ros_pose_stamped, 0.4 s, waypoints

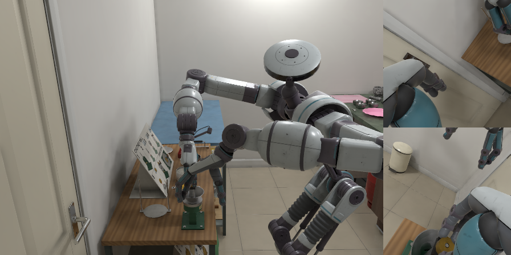R 630 162 1003, -1 -1 -100, 24 97 -1, 22, tips 20 37 153, 34 79 154, 8 79 154. L 633 429 1078, 10 25 -96, -91 42 1, 119, tips 22 13 151, 30 -130 153, 6 -130 155. Base. Camera 792 1395 1683, -13 -93 -33, -99 15 -3
right_pose: {position: {x: 0.6303, y: 0.1615, z: 1.0034}, orientation: {x: -0.121, y: -0.993, z: 0.006, w: 0.007}}
right_gripper: {position: 0.0217}
right_thumb: {thumb_x: 0.0202, thumb_y: 0.0367, thumb_z: 0.1533}
right_index: {index_x: 0.0341, index_y: 0.0785, index_z: 0.1544}
right_middle: {middle_x: 0.0084, middle_y: 0.0789, middle_z: 0.1537}
left_pose: {position: {x: 0.6332, y: 0.4294, z: 1.0785}, orientation: {x: -0.533, y: 0.835, z: 0.078, w: 0.111}}
left_gripper: {position: 0.1190}
left_thumb: {thumb_x: 0.0218, thumb_y: 0.0133, thumb_z: 0.1515}
left_index: {index_x: 0.0301, index_y: -0.1301, index_z: 0.1534}
left_middle: {middle_x: 0.0057, middle_y: -0.1304, middle_z: 0.1546}
base: {forward: 0.0000, left: 0.0000, turn_left: 0.000}

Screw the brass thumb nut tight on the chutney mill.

right_pose: {position: {x: 0.6292, y: 0.1626, z: 1.0025}, orientation: {x: -0.361, y: -0.933, z: 0.005, w: 0.005}}
right_gripper: {position: 0.0067}
right_thumb: {thumb_x: 0.0232, thumb_y: 0.0532, thumb_z: 0.1482}
right_index: {index_x: 0.0322, index_y: 0.0715, index_z: 0.1523}
right_middle: {middle_x: 0.0083, middle_y: 0.0732, middle_z: 0.1516}
left_pose: {position: {x: 0.6333, y: 0.4304, z: 1.0784}, orientation: {x: -0.533, y: 0.835, z: 0.077, w: 0.111}}
left_gripper: {position: 0.1184}
left_thumb: {thumb_x: 0.0218, thumb_y: 0.0134, thumb_z: 0.1514}
left_index: {index_x: 0.0300, index_y: -0.1302, index_z: 0.1535}
left_middle: {middle_x: 0.0058, middle_y: -0.1299, middle_z: 0.1545}
